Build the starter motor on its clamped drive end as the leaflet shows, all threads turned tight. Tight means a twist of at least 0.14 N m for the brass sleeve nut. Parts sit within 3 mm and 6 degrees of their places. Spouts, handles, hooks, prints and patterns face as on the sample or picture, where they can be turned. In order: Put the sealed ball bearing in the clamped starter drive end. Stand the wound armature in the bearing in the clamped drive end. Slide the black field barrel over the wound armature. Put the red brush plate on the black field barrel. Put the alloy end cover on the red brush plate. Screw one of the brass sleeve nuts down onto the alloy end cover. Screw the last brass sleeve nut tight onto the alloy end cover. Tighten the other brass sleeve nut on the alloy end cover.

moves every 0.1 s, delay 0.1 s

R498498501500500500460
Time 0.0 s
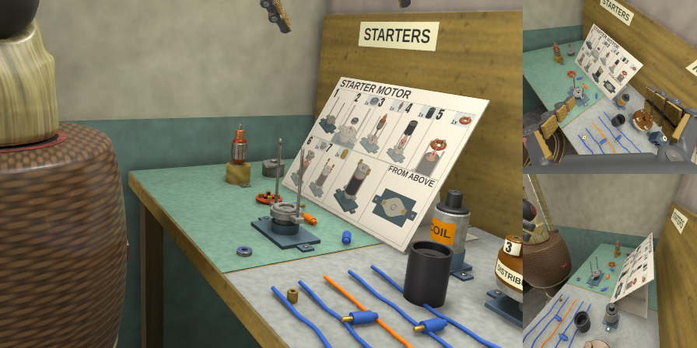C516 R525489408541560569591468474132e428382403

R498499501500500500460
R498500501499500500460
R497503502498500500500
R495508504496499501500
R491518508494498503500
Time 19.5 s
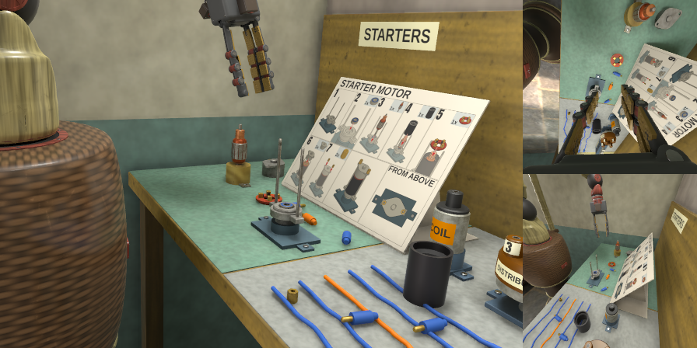C516 R494522498534594490559487580057e430384442

R473518547494473491500e495513537
R474522545493474491500e495516540
R475524544493474490500e493519543
R476526542494475490500e492521544
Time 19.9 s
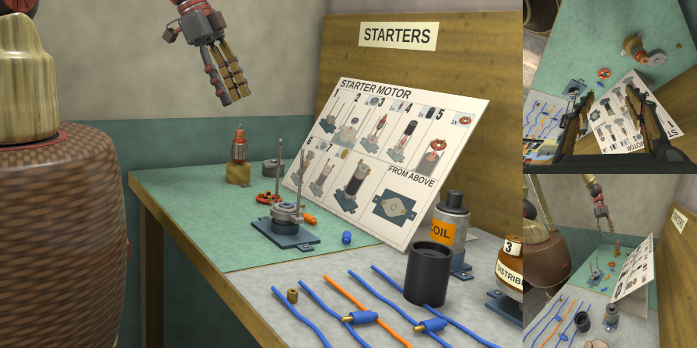C516 R482532520551586497519492598065e427390457

R478527538494476491500
R483526532495479492500
R489524525496483494500
R496519516498489496500
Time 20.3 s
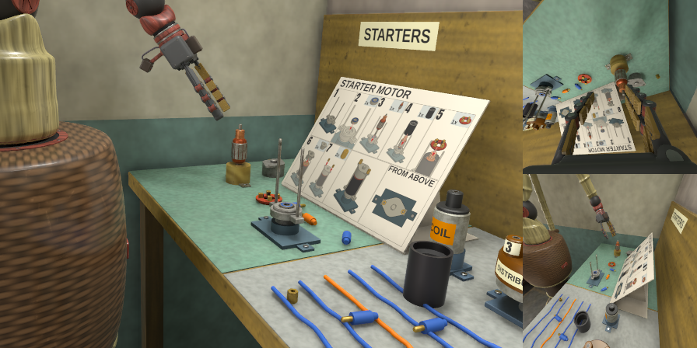C516 R475543533560580506492499600065e423399472

R501514509499493498500
R503508503
R503504500500499500500
R502501499
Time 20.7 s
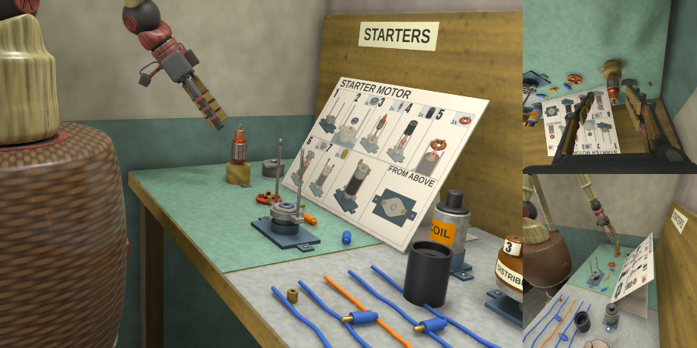C516 R476547535561579508487500599065e424402476

hold
R500499498
hold
hold
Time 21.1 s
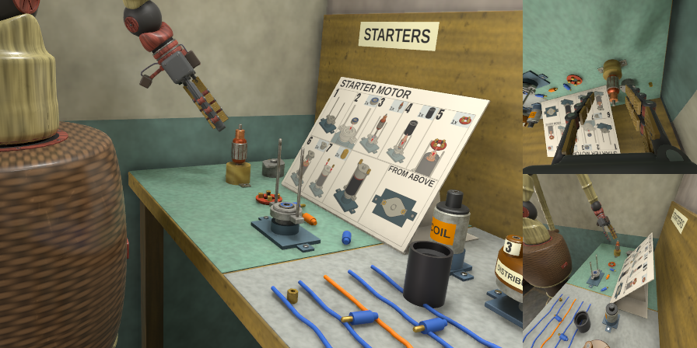C516 R477547535561579508487500599065e424402476

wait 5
R500499498
R502501499
R505506501
R509511503
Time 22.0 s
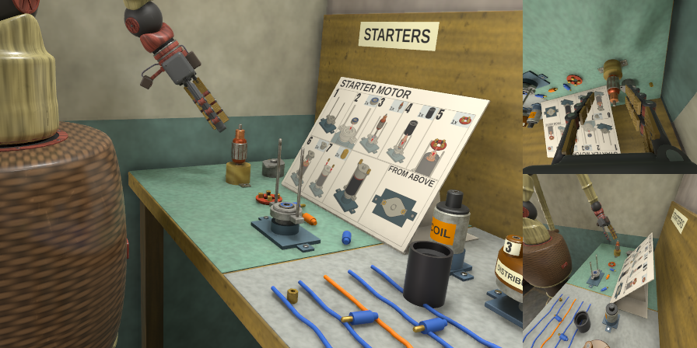C516 R478549536561579508488500599065e425403477

R512516505500499500500
R515519505
R515521504
R515519503
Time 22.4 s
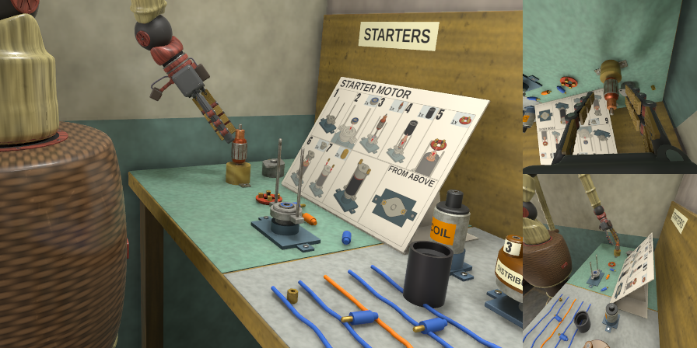C516 R484557538561579508487500599065e429410483

R513517501
R512514500
R508510500
R506506499
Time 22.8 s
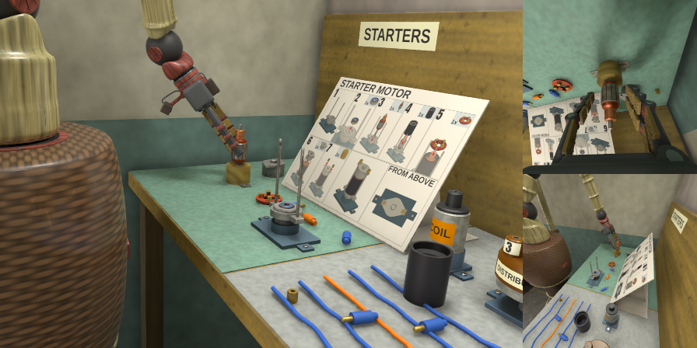C516 R489563539561579508487500599065e433415487

R503502499
hold
hold
hold
R499498499501500499464
